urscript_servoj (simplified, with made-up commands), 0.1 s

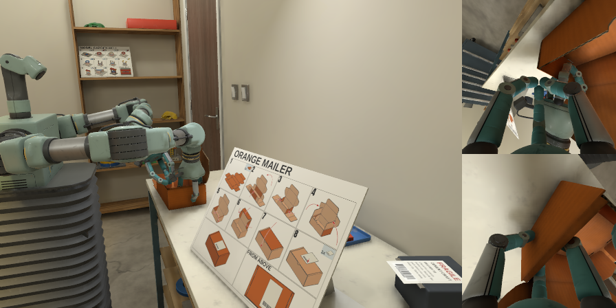R joints 98 30 -101 84 -101 88 108, 566 -122 35, 0 21 -98, -13 97 21, 4, tips 0 -16 145, 6 5 143, -5 5 142. L joints 101 11 -94 108 -127 71 164, 484 -136 111, 34 -47 -81, 28 88 -39, 4, tips 0 10 146, 9 -5 146, -9 -5 146. Torso joints 251. Base. Camera 408 -1239 451, 26 94 -23, 96 -27 -2
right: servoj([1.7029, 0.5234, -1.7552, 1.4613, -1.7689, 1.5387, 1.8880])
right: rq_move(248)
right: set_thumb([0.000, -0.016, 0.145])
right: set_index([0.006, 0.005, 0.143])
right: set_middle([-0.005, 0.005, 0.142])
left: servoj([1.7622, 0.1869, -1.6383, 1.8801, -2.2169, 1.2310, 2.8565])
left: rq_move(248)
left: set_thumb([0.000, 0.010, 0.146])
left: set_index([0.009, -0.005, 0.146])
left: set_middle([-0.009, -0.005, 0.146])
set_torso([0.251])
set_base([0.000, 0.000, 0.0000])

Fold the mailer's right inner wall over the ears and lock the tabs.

right: servoj([1.7029, 0.5246, -1.7537, 1.4608, -1.7668, 1.5389, 1.8862])
right: rq_move(255)
right: set_thumb([0.000, -0.001, 0.137])
right: set_index([-0.010, -0.006, 0.130])
right: set_middle([0.010, -0.005, 0.131])
left: servoj([1.7712, 0.1740, -1.6542, 1.8614, -2.2051, 1.2086, 2.8636])
left: rq_move(249)
left: set_index([0.009, -0.005, 0.147])
left: set_middle([-0.008, -0.005, 0.147])
set_torso([0.250])
set_base([0.000, 0.000, -0.0003])
